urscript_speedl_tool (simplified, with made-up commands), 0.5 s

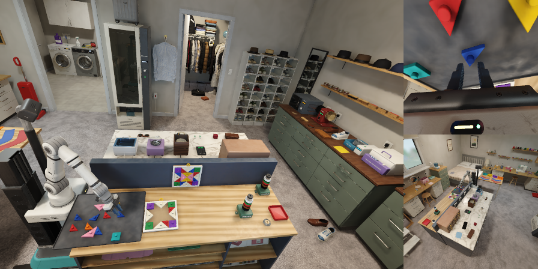R -428 1205 803, 44 90 -5, 10 0 100, 26. Base. Camera 1255, 7 53 85, 99 -13 0

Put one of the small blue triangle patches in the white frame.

speedl(in_tool([0.010, 0.001, 0.025, -0.02, -0.02, -0.01]), a=5)
rq_move(194)
set_base([0.000, 0.000, 0.000])
